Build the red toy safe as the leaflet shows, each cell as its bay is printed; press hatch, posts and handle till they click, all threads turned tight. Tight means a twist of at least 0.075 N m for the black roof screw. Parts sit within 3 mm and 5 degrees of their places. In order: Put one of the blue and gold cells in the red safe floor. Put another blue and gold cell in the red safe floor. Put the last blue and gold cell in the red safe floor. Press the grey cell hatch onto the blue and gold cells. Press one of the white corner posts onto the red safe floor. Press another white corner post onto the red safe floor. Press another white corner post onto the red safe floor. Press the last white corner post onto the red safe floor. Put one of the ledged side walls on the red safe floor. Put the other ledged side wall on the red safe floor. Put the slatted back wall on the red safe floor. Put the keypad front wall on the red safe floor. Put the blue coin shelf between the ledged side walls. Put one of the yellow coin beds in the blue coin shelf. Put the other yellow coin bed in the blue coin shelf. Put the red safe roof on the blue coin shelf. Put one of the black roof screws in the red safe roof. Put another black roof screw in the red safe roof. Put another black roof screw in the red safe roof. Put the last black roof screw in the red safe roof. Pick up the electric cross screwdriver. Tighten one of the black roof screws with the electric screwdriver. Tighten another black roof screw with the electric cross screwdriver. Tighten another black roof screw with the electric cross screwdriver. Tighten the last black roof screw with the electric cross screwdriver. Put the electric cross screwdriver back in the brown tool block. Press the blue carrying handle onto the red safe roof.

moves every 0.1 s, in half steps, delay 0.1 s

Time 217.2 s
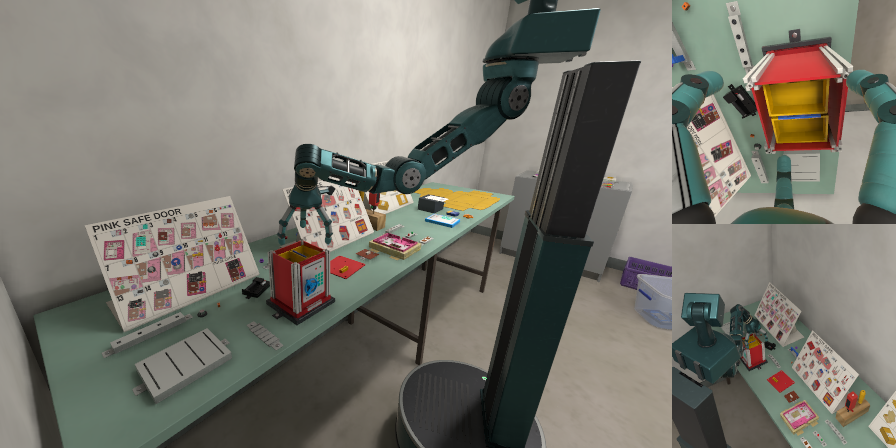C520 R475585461495600506510506401127t500429652i562536653m437537653e543540455

R508554609493582502500t500504500i490494500m509495500
R514568596495588505500t500505500i489494500m510494500
R520574579496590509500t500506500i490494500m509495500
R526574564495592511500t500507500i490494500m509495500
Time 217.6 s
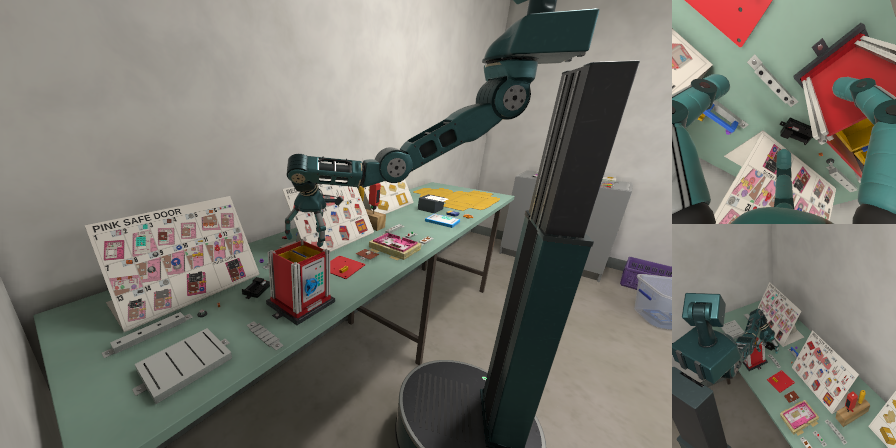C520 R477597482495600503452500412106t500435652i551529652m447530653e538535468

R530568553495592513500t500508500i490494500m510494500
R531560543493590513500t500508500i490494497m510494500
R531554534491590512500t500509500i490494492m510494496
R526546527489590510500t500508500i490494488m510494490
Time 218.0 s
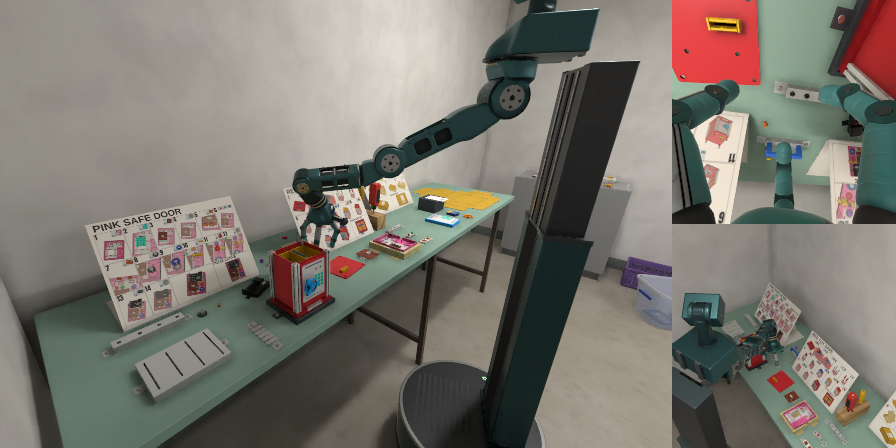C520 R483611493488599504408490461082t500445652i539522651m459524653e537534478

R526538519486590507500t500509500i489494487m510494487
R523528514487590503500t500512494i490494491m510494488
R524524510486590499500t500512490i497498495m510494492
R525518506487592495500t500511487i498499498m503498496
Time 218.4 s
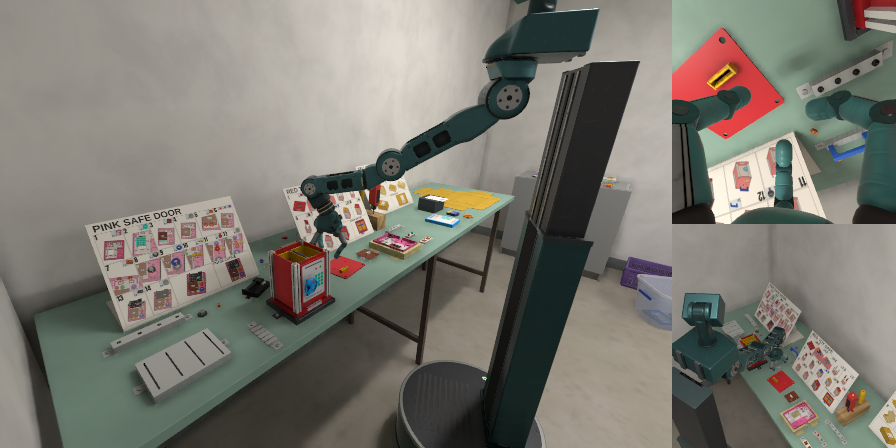C520 R488618497487599504405486527053t500458650i526515637m472516639e540538487

R528514505488590491500t500511489i498499499m502499498
R530512505490590489500t500510493i497498500m502499499
R534514504492592492500t500505500i499499500
R543520502494590492500t500497504i496498498m506497498
